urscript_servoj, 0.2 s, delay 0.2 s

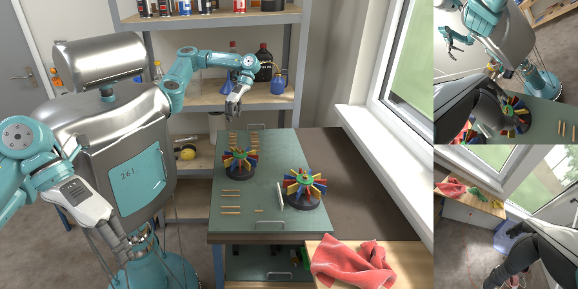R joints 83 59 -30 137 81 -115 62, 390 -266 1138, 0 0 -100, 100 0 0, 96, tips 15 -12 123, 21 106 124, 4 106 125. L joints 81 124 -73 114 -44 95 80, 191 472 1028, 0 0 -100, 4 100 0, 28, tips 15 -17 124, 15 -76 125, 6 -43 74. Torso joints 278. Base. Camera 770 -412 1541, -52 68 -52, 81 58 -6
servoj([1.4526, 1.0384, -0.5210, 2.3892, 1.4201, -2.0078, 1.0862]) # right
rq_move(0) # right
set_thumb([0.015, -0.012, 0.123]) # right
set_index([0.021, 0.106, 0.124]) # right
set_middle([0.004, 0.106, 0.125]) # right
servoj([1.4071, 2.1586, -1.2717, 1.9899, -0.7664, 1.6523, 1.3972]) # left
rq_move(181) # left
set_thumb([0.015, -0.017, 0.124]) # left
set_index([0.015, -0.076, 0.125]) # left
set_middle([0.006, -0.043, 0.074]) # left
set_torso([0.278])
set_base([0.000, 0.000, 0.0000])

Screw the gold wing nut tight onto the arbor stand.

halt
